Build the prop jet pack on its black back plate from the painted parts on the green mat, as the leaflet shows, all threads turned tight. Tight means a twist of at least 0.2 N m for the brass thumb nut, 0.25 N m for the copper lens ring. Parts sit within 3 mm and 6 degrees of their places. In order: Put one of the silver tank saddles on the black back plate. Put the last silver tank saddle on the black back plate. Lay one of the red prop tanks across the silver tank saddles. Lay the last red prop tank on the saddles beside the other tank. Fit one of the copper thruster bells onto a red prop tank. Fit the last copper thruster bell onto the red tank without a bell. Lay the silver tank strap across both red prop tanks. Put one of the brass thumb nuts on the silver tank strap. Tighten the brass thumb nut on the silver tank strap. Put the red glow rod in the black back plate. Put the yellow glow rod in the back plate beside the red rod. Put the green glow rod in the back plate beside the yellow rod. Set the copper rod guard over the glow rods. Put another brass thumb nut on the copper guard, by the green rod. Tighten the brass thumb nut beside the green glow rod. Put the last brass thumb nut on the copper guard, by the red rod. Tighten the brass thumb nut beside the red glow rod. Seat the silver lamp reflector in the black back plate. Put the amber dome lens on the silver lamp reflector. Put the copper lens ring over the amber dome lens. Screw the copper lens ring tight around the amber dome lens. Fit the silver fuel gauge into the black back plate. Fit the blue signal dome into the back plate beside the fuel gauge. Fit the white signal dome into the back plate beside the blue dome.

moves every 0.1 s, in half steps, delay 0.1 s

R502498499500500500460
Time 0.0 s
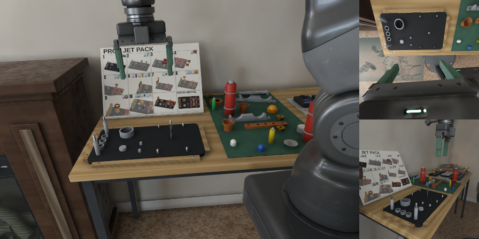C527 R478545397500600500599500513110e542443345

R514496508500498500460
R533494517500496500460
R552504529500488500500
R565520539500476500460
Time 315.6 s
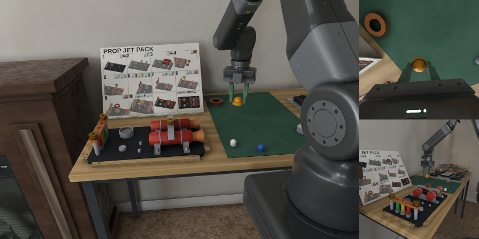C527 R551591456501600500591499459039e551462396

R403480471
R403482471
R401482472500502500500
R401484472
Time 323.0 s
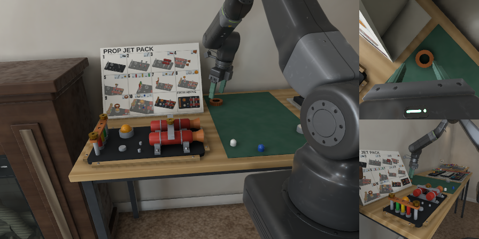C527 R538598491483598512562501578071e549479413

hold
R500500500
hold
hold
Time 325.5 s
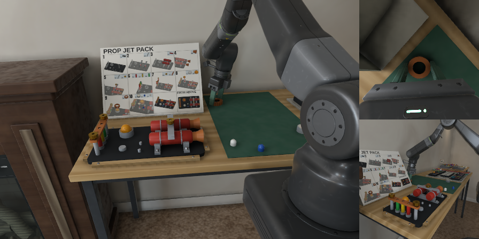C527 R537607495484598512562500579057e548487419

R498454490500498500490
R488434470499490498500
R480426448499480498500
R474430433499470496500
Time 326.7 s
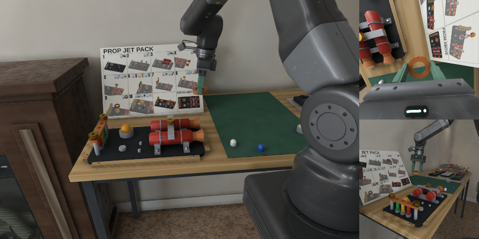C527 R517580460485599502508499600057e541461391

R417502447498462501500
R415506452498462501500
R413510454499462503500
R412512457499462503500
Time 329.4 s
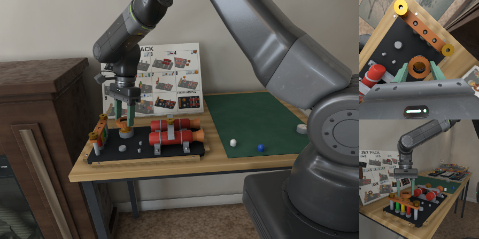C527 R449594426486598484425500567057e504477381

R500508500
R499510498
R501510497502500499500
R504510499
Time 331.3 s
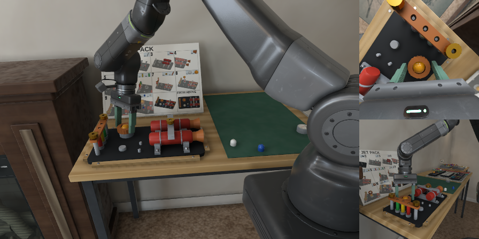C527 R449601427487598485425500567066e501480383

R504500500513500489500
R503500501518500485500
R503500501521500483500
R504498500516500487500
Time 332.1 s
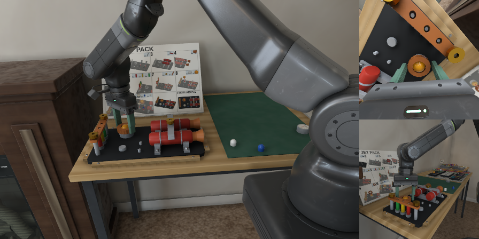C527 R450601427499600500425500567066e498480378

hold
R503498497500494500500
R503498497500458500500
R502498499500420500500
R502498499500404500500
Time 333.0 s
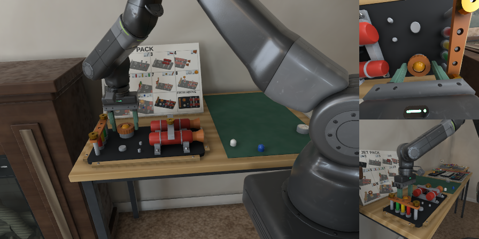C527 R450601427500600500401500485066e497480377

R504498499501408502500
R501498497501444502500
R501498497500480500500
hold
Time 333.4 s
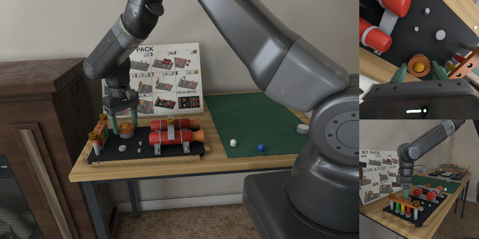C527 R450601427500600500428500431066e498480377

R502498499
R502498499500502500460
R502498499500502500460
R502498499500500500460
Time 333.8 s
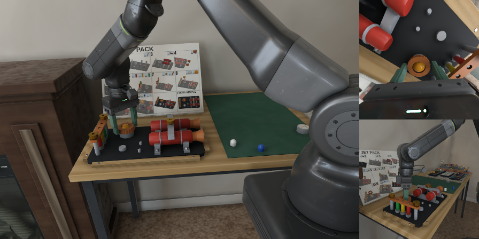C527 R450601427500600500429500430066e498480377

hold
R501498497500500500460
R501498497500500500490
R501498497500508500490
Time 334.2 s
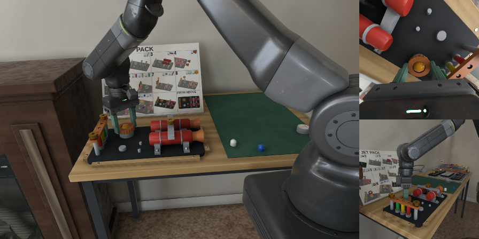C527 R450601427500600500429500430056e498480377

R501498497500546500490
R501498497500588500500
R501498497500606500500
R501498497500610500500
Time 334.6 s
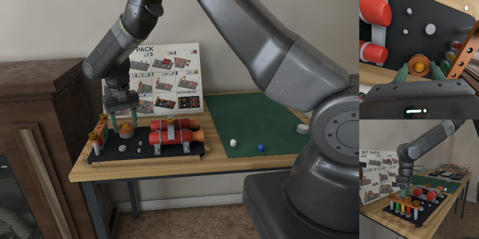C527 R450601427500600500405500467056e498480377

R501498497500610500500
R501498497500610500500
R501498497500610500500
R501498497500610500500
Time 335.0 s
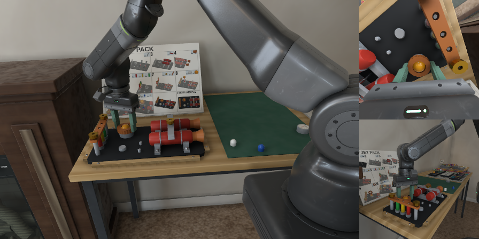C527 R450601427500600500412500548056e498480377

R501498497500610500500
R501498497500610500500
R501498497500610500500
R501498497500610500500
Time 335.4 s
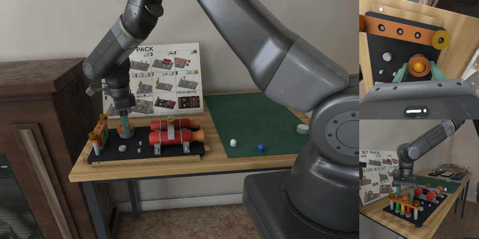C527 R450601427500600500477500597056e498480377

R501500497500610500500
R501500497500610500500
R501500497500610500500
R501500497500610500500
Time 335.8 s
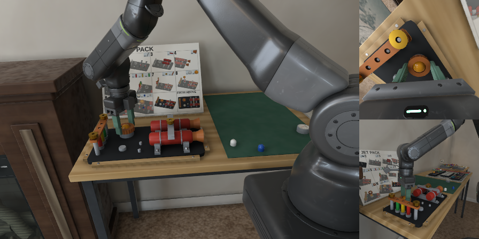C527 R450601427500600500557500582056e497480377

R501500497500610500500
R501500497500610500500
R501500497500610500500
R501500497500610500500
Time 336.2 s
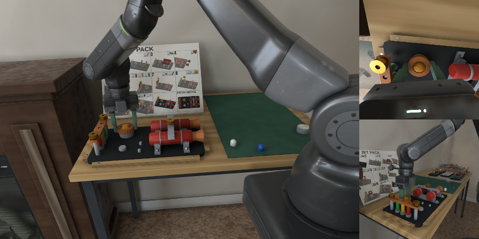C527 R450601427500600500599500513056e497480377

R501500497500610500500
R501500497500610500500
R501500497500610500500
R501500497500610500500
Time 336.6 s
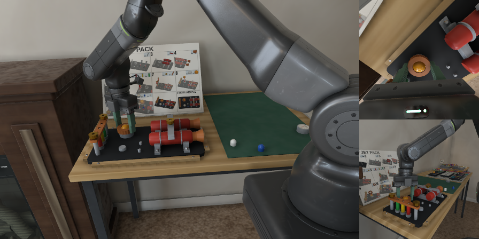C527 R450601427500600500576500435056e497480377

R501500497500610500500
R501500497500610500500
R501500497500610500500
R501500497500602500500
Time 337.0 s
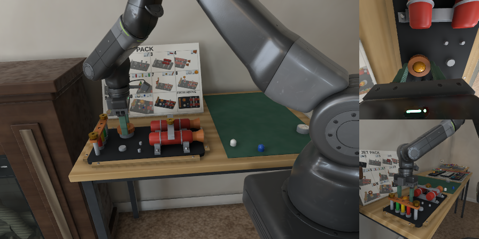C527 R450601427500600500503500400056e497481378

R501500497500564500500
hold
R501500497500504500500
hold
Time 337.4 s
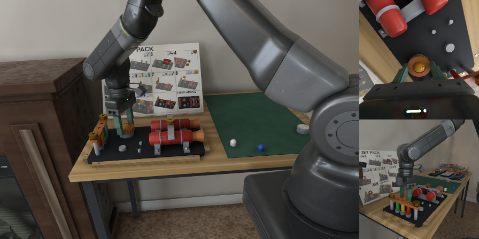C527 R450601427500600500465500406056e497481378

hold
R501500497500498500510
R501500497500498500509
hold
hold
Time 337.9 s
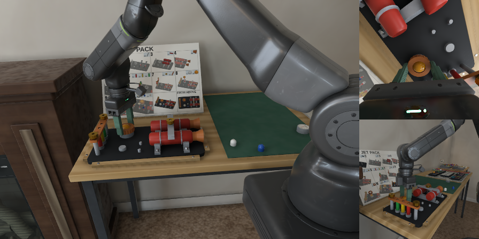C527 R450601427500600500464500407066e497481377

R502496499501492502500
R502496499501454502500
R504498499500412500500
R502498499500394500500
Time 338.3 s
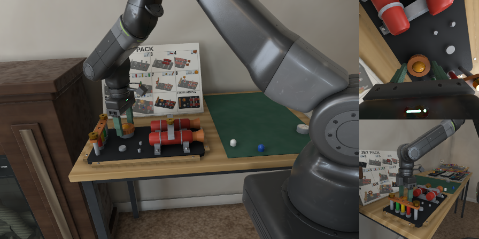C527 R450601427500600500471500404065e497480377

R502498499500390500500
R502498499500390500500
R501498497500390500500
R501498497500390500500
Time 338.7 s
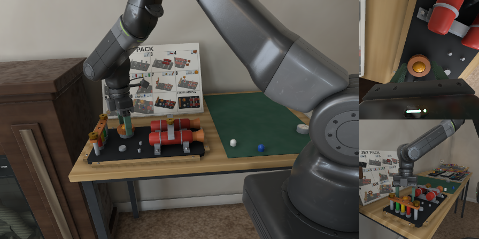C527 R450602427500600500557500418065e497481378

R502498499500390500500
R502498499500390500500
R502498499500390500500
R504498499500390500500
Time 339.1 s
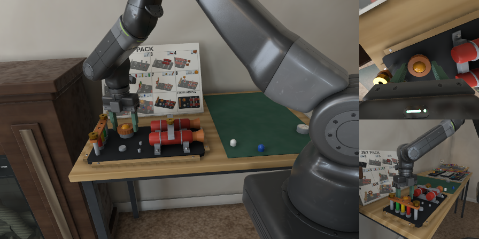C527 R450602427500600500599500488065e497481378

R504498499501390502500
R501498497501390502500
R501498497500390500500
R502498499500390500500
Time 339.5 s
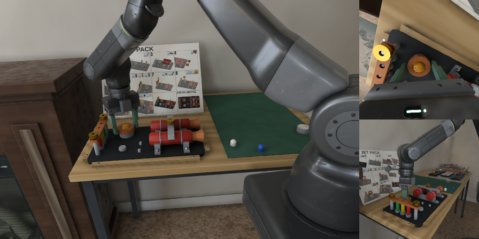C527 R450602427499600500576500566065e498480378

R502498499500390500500
R502496499502390499500
R501498497502390499500
R501498497500392500500
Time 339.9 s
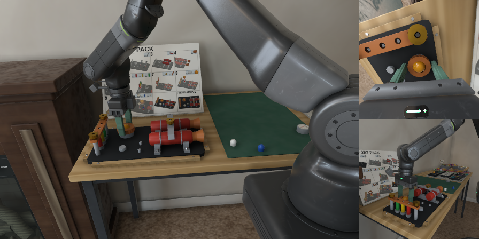C527 R450602427500600500512500599065e497481378

R502498499500392500500
R502498499501390502500
R502498499501390502500
R502498499500390500500
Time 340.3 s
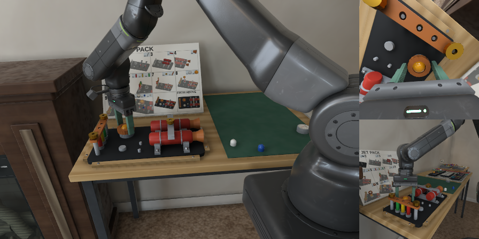C527 R450602427500600500427500569065e497480378

R502498499500390500500
R501498497500390500500
R503496497500390500500
R502496499501390502500
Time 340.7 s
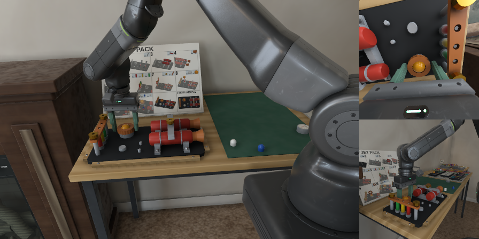C527 R450602427500600500400500492065e497481378

R502498499501398502500
R502498499500436500500
hold
hold
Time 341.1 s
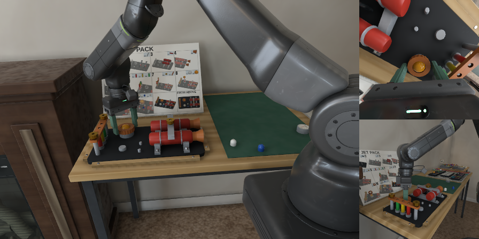C527 R450601427500600500428500430065e497480378

hold
R503498497500500500460
R503498497500500500460
R502498499501500502460
hold
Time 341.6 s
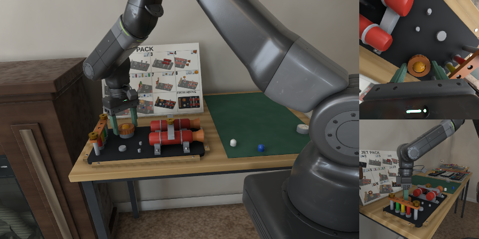C527 R450601427500600500429500429065e497480378

hold
R501498497502500499490
R501498497500526500490
R501498497500570500490
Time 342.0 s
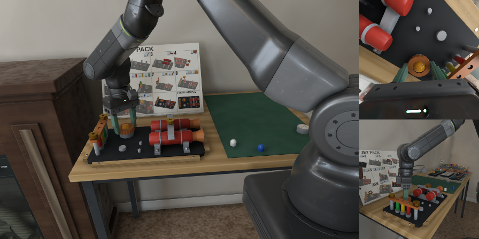C527 R450601427500600500429500429057e498480377

R502498499500600500500
R502498499500608500500
R502498499500610500500
R501498497500610500500
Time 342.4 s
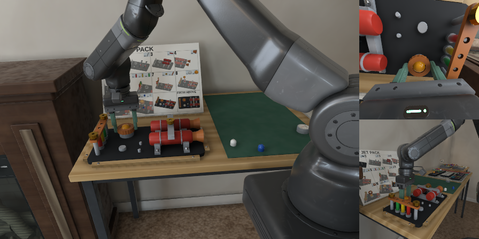C527 R450601427499600500401500487057e498480378

R501498497500610500500
R501498497498610501500
R502498499498610501500
R502498499500610500500
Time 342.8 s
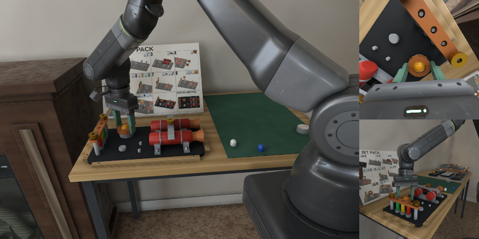C527 R450601427500600500424499565057e498480377

R502498499500610500500
R501498497498610501500
R501498497498610501500
R501498497498610501500
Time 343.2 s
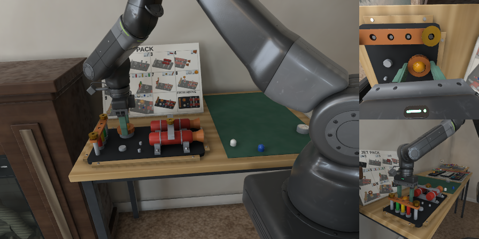C527 R450602427500600501487499599057e497480377

R501498497498610501500
R501500497498610501500
R501500497499610503500
R501500497499610503500
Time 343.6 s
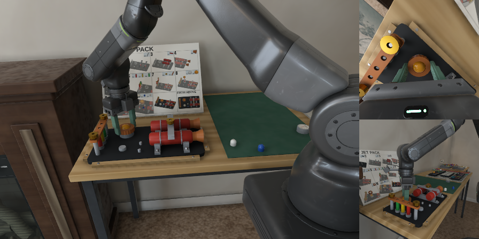C527 R450602428500600501565499576057e497481377

R501500497499610503500
R501500497499610503500
R501500497499610503500
R501500497501612502500
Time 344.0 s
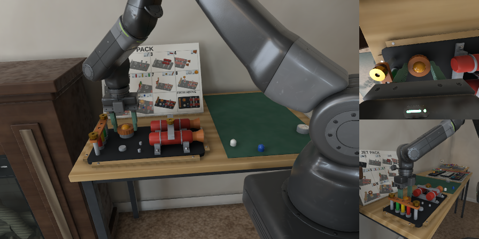C527 R450602428501600500600499503057e497481378

R501500497501612502500
R501500497501610502500
R501500497501610502500
R501500497501610502500
